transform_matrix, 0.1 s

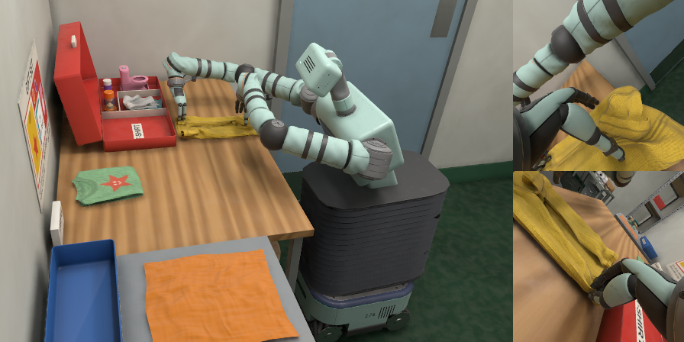R 661 -351 801, 4 4 -100, 0 100 4, 0, tips 13 35 103, 18 46 105, 3 44 104. L 440 -280 827, 0 -2 -100, 1 100 -2, 81, tips 13 8 104, 18 -87 105, 3 -87 105. Base. Camera 917 1317 1671, -27 -79 -55, -96 28 7
right matrix: -0.999 0.005 0.039 0.661 0.006 0.999 0.036 -0.351 -0.039 0.036 -0.999 0.801; gripper: 0.000; thumb: 0.013 0.035 0.103; index: 0.018 0.046 0.105; middle: 0.003 0.044 0.104
left matrix: -1.000 0.007 0.004 0.440 0.007 1.000 -0.020 -0.280 -0.004 -0.020 -1.000 0.827; gripper: 0.081; thumb: 0.013 0.008 0.104; index: 0.018 -0.087 0.105; middle: 0.003 -0.087 0.105
base: 0.000 0.000 0.000

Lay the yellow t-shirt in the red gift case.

right matrix: -0.999 0.005 0.039 0.661 0.006 0.999 0.036 -0.351 -0.039 0.036 -0.999 0.800; thumb: 0.014 0.047 0.098; index: 0.017 0.036 0.101; middle: 0.004 0.042 0.103
left matrix: -1.000 0.007 0.004 0.452 0.007 1.000 -0.022 -0.275 -0.005 -0.022 -1.000 0.847; gripper: 0.079; thumb: 0.013 0.007 0.105; index: 0.018 -0.086 0.105; middle: 0.003 -0.086 0.105
